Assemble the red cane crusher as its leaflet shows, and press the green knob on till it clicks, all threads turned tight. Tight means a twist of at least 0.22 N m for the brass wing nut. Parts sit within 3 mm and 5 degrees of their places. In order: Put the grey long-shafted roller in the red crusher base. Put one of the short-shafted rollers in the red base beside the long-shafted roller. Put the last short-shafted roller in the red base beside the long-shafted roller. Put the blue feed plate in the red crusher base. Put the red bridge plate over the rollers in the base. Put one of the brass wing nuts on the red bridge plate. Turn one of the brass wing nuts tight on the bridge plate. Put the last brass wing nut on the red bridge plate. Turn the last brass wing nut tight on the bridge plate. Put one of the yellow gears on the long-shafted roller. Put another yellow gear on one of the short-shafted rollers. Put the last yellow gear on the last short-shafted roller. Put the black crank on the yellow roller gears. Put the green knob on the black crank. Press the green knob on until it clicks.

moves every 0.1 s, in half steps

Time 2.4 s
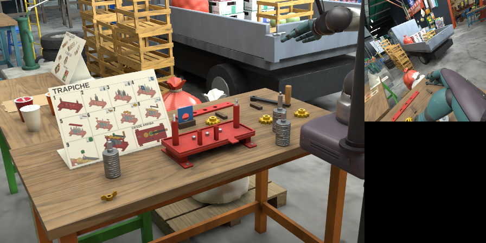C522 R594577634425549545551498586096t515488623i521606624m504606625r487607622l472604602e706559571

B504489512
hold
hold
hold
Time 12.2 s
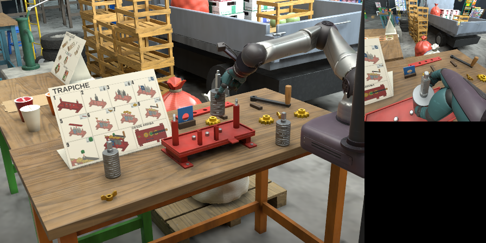C522 R527624618447584508516500599046t516516625i524577626m505578626r490543556l478542551e627578637

R428564497501504501500
R455570499500504500500
R477566500
R494548500t505541486i497478495
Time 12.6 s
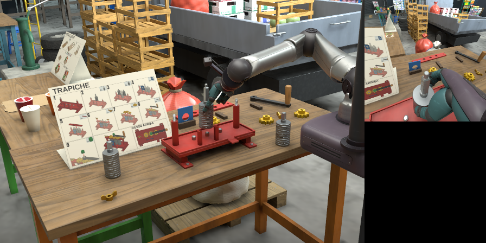C522 R518636618447584509518500598046t516516625i524577626m505578626r490543556l478542551e615584636

R503524500
hold
hold
hold
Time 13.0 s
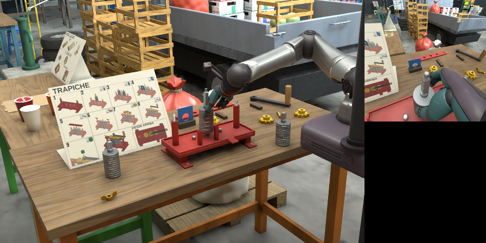C522 R518639618447584509518500598046t514516624i522577626m505578626r490543556l478542551e614586637

R506492500
R507496499
R507500499503498500500
R509504497
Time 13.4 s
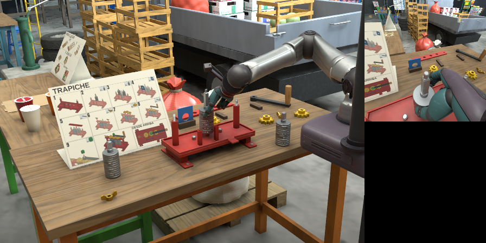C522 R519640618447584510517500599046t514516624i522577626m505578626r490543556l478542551e614586637

R506506497
R506506497500500500500
R504506499
R504506499
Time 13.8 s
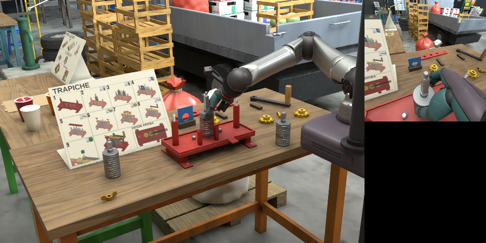C522 R519642618447584510517499599046t514516624i522577626m505578626r490543556l478542551e614587637

R504506499
R504504499e497514500
R506502500e500510500
hold
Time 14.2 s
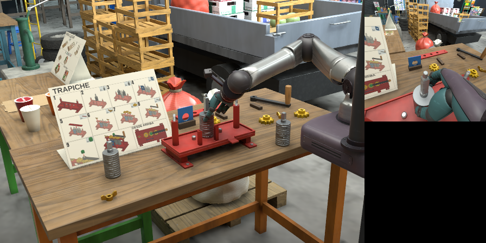C522 R519644618447584510517499599046t515516624i522577626m505578626r490543556l478542551e614589637

hold
hold
R504490499t504541486m501479493
hold
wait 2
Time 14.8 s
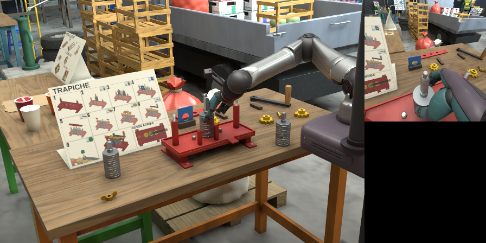C522 R519644618447584510517499599046t514516624i523577626m506578626r490543556l478542551e614589637

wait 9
R503500500t502524495i499488498m500488497
R503502500t500502500i500499500m500499500
Rt500498500i500502500m500502500
R503502497t500497500i500504500m500504500
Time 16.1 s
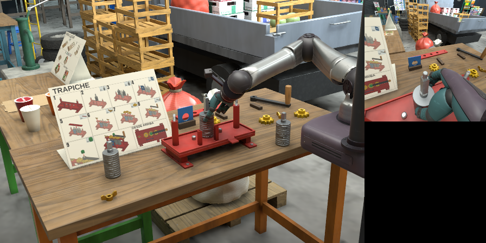C522 R519644618447584510517499599050t514514625i523578626m506579626r490543556l478542551e614589637

Rt501491499i500509499m500509499r500499502l500499501
Rt501488499i500512499m500511499r500497503l500498504
Rt501493500i501505500m501505500r500498506l501497504
R503500500t500499500m501500500r500499505l501499505
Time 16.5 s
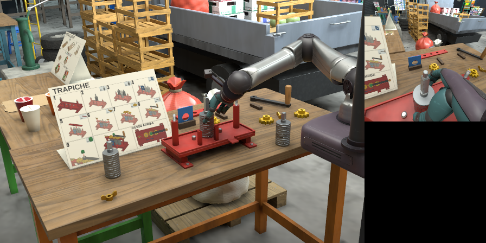C522 R519645618447584510517499599070t515504624i523589625m506590625r490540560l478540554e613589637

Rr500499504
Rt500502500m500499500r500499503l501500503
Rr500500502
Rr500500502l500500502
hold
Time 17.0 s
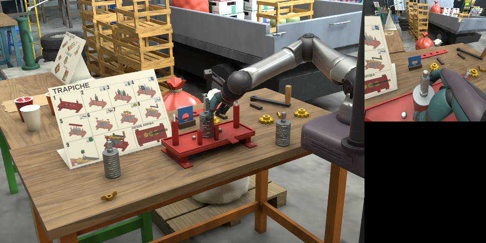C522 R519645618447584510517499599067t515505624i524587626m507588625r490540565l479539558e613589637

Rr500500501l500500501
hold
hold
R504498499
R507498499
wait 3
